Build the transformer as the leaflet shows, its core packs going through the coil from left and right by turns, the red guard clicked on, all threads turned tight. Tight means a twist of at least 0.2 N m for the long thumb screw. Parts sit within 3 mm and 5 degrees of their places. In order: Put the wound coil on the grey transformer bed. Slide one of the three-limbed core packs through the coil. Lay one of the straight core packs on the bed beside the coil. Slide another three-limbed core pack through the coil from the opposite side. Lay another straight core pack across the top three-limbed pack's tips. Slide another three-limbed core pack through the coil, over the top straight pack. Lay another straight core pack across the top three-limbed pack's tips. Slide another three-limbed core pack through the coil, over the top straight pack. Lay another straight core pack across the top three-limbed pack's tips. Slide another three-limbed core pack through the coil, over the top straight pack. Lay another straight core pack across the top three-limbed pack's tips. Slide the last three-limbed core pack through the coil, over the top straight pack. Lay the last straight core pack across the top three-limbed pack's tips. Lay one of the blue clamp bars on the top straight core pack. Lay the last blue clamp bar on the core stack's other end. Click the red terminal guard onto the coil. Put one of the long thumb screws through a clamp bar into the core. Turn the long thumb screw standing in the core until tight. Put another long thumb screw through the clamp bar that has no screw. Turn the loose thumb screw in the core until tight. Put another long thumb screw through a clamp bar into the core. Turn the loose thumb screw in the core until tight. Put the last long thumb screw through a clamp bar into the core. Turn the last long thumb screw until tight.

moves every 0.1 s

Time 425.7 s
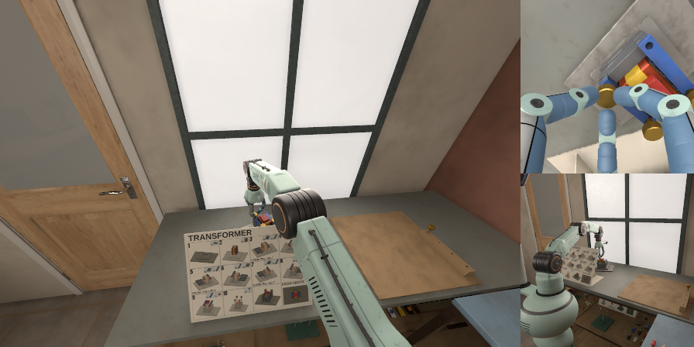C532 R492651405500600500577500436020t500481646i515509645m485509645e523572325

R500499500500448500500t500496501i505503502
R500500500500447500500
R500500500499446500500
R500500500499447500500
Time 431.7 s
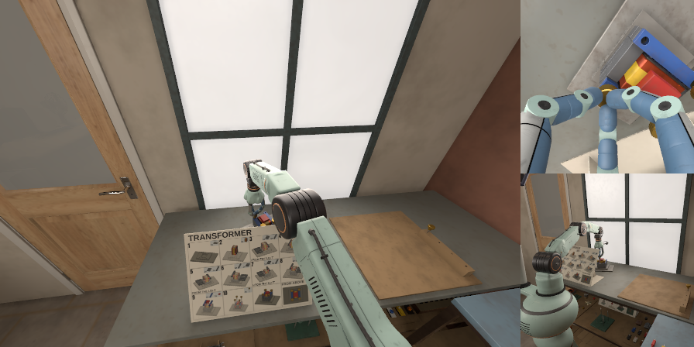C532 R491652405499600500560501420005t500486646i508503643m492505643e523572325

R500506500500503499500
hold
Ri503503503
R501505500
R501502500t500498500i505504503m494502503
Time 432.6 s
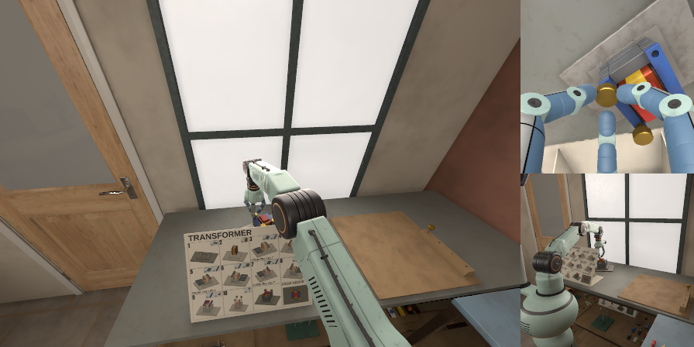C532 R492651405500600500588500452025t500479646i518510647m482510647e523572325

R500500500500446500500i502501500m498501500
R500500500500446500500
R500500500499447501500
R500501500499446501500
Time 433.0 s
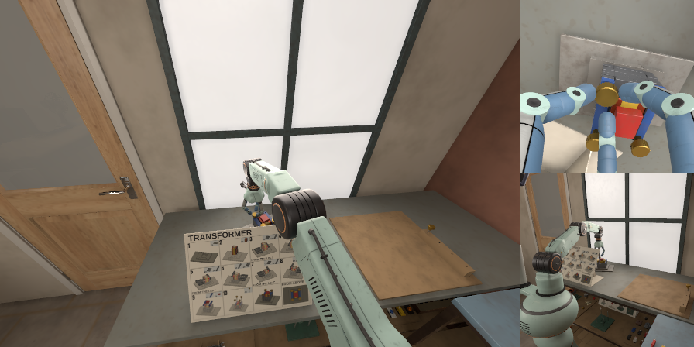C532 R492651405499600500595501532027t500479646i519511647m481511646e523572325

R501501500500447500500
R500500500500447500500
R500500500500446500500
R500500500499447500500
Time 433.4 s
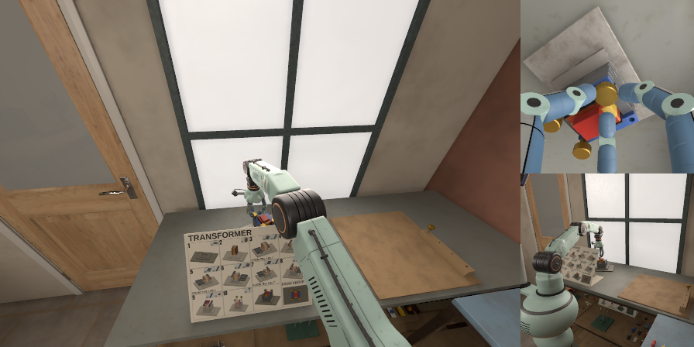C532 R492651405500600500541500591027t500479646i519511647m481511646e523572325

R500500500499446500500
R500501500499446500500
R500500500500446501500
R500500500500447501500
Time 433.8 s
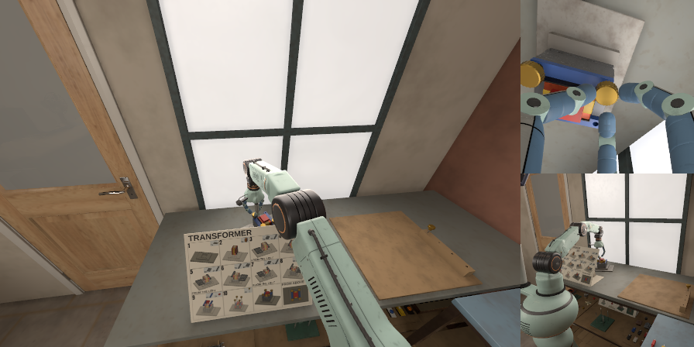C532 R492651405500600500461500592027t500479646i519511647m481511646e523572325

R500500499500447500500
R500501499499446500500
R500500500499447500500
R500500500500446500500
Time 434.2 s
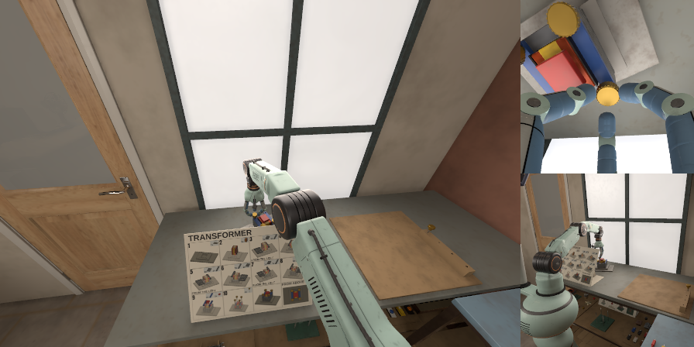C532 R492651405500600500406500535027t500479646i519511647m481511646e523573325

R500500500500447500500
R500500500500446500500
R500501500500446500500
R500500500500446500500t500503499i495497498m505497498
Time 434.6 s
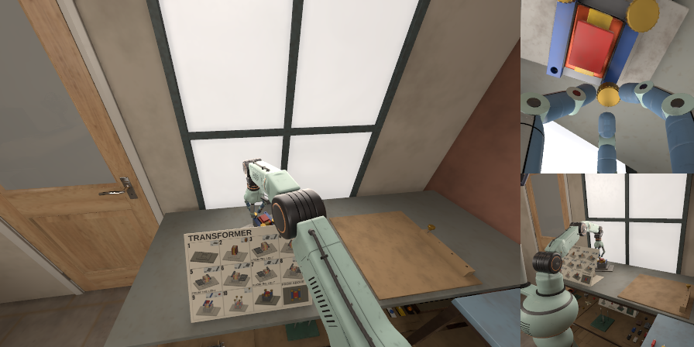C532 R492651405500600500407500464027t500479646i519511647m481511646e523572325

R500500500499446500500t500502500i498499500m502499500
R500500500499446500500t500504499i494497498m505497498
R500501500500446500500t500499501i501501501m499501501
R500500500500447501500t500504499i495497498m505497498
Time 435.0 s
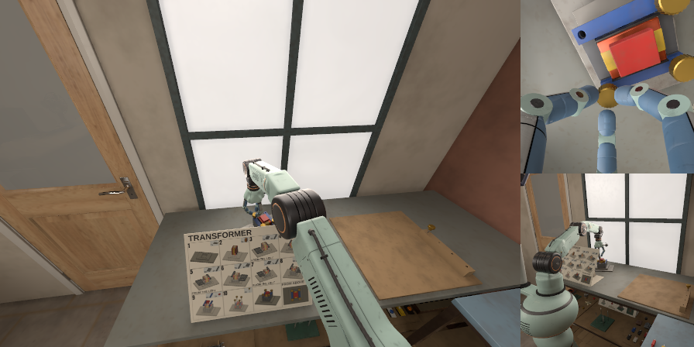C532 R492651405500600500473500404019t500482646i515509646m485509646e523572325

R500500500500451500500t500499501i502501501m499501501
R500504500500469500500
R499507500t500501501i500500502m500500502
R500506500500499500500t500503499i497498499m503498499
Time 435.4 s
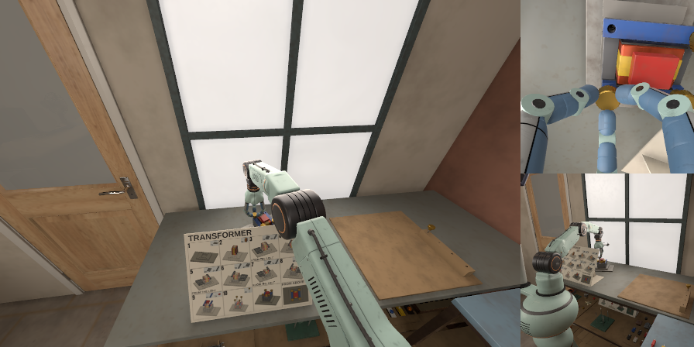C532 R492652405500600500510500401019t500483647i515509647m485509646e523572325

R500504500500504500500t500505498i493496497m506496497
R500504500500523500500
R500503500500543500500
R500503501500552500500i494498497m505497498
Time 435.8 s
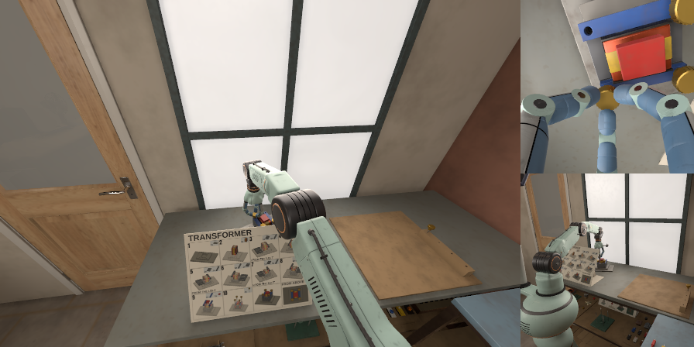C532 R491652405500600500467500405017t500484646i515507646m486508645e523572325

R500503501500554499500
R500503500500555499500
R500503500500555500500
R500503501500554500500
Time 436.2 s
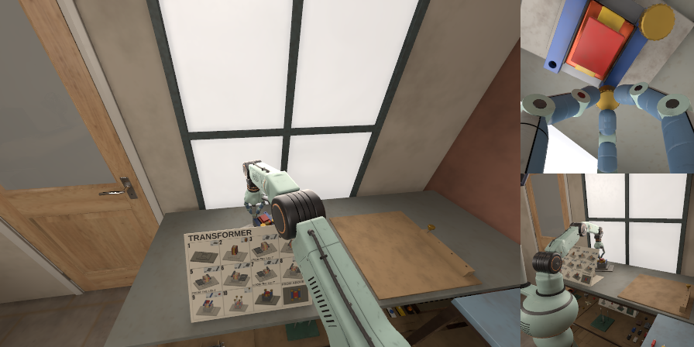C532 R492652405500600500413500450017t500484646i515507646m486508645e523573325

R500503501500555499500
R500503501500556499500i493499497m504497498
R500503500500555500500
R500503500501555500500
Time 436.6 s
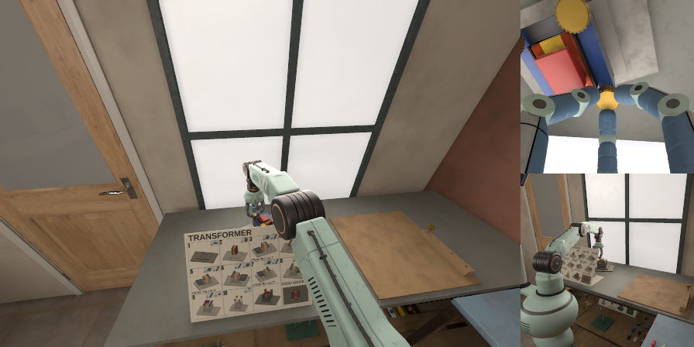C532 R492653405500600500408500540017t500483646i515507645m486508645e523573326

R500503501500554499500
R500503501500554500500
R500503501500555500500t500504498i493500498
R500503501500555500500
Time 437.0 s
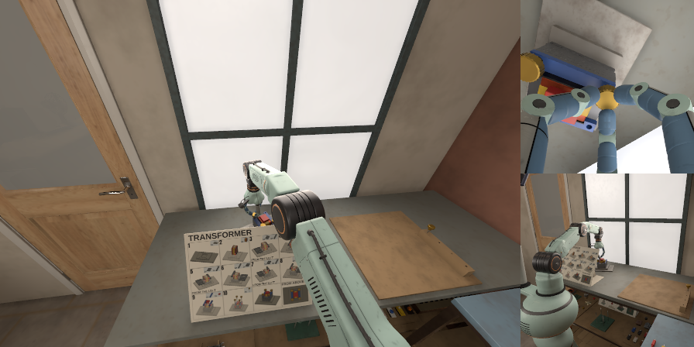C532 R492653405500600499457500590017t500483646i515507645m486508645e523573326

R500503501500555500500
R501503501500555499500
R501503501500555499500
R500503501501555500500
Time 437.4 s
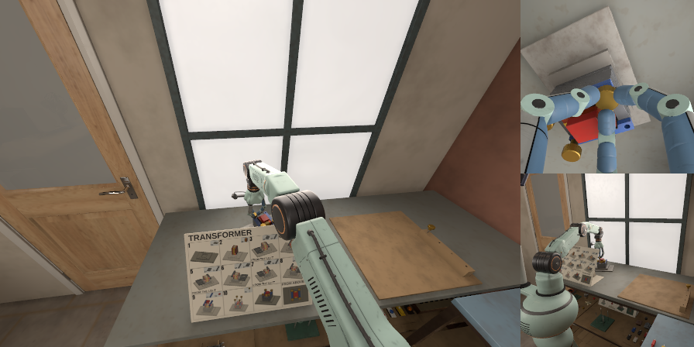C532 R492653405500600499546501589017t500483646i514507645m486507645e523573326

R501503501501554500500
R501503501500554500500
R500503501500555499500
R500502501500555499500
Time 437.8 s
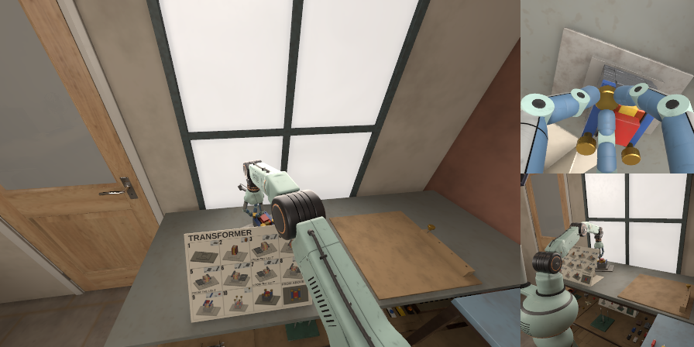C532 R491653405500600500596500527017t500483646i514508645m485508645e523573326

R501502501501555500500
R501503500501555500500
R501503500500555500500
R500503500500556499500
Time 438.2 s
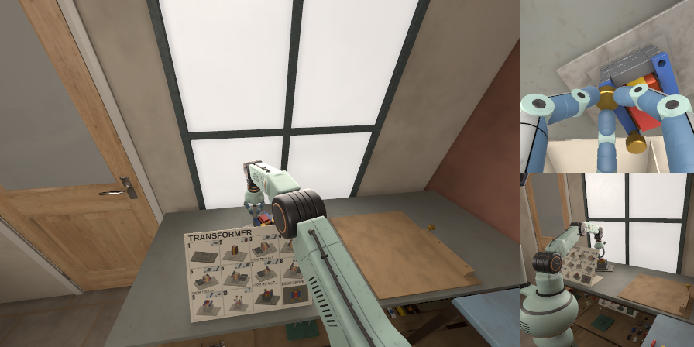C532 R492653405499600500585501447017t500484646i514508645m485508645e523572325

R500503500500551499500
R501502500500532500500
R501502500500512500500
hold
